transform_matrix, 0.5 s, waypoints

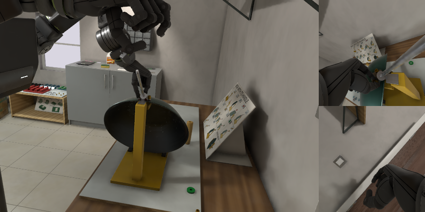R 602 -281 509, 64 0 -77, 77 0 64, 11, tips 14 23 91, 14 56 92, 5 36 62, -8 34 55, -17 33 50. L 505 99 313, 0 0 -100, -75 -66 0, 0, tips 13 -31 104, 14 -47 105, 6 -37 54, -8 -33 50, -17 -33 45. Base. Camera 661 -631 538, -12 94 -33, 99 15 8
right matrix: 0.002 0.769 0.639 0.602 1.000 0.000 -0.003 -0.281 -0.002 0.639 -0.769 0.509; gripper: 0.011; thumb: 0.014 0.023 0.091; index: 0.014 0.056 0.092; middle: 0.005 0.036 0.062; ring: -0.008 0.034 0.055; little: -0.017 0.033 0.050
left matrix: 0.662 -0.749 0.000 0.505 -0.749 -0.662 0.004 0.099 -0.002 -0.003 -1.000 0.313; gripper: 0.000; thumb: 0.013 -0.031 0.104; index: 0.014 -0.047 0.105; middle: 0.006 -0.037 0.054; ring: -0.008 -0.033 0.050; little: -0.017 -0.033 0.045
base: 0.000 0.000 0.000

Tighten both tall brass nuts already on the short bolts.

right matrix: 0.002 0.769 0.639 0.602 1.000 0.000 -0.004 -0.280 -0.003 0.639 -0.769 0.509; index: 0.015 0.055 0.092; little: -0.018 0.033 0.050
left matrix: 0.431 -0.902 0.000 0.505 -0.902 -0.431 0.005 0.099 -0.005 -0.003 -1.000 0.312; thumb: 0.016 -0.054 0.095; index: 0.017 -0.027 0.096; middle: 0.006 -0.038 0.053; ring: -0.008 -0.034 0.048; little: -0.017 -0.034 0.044
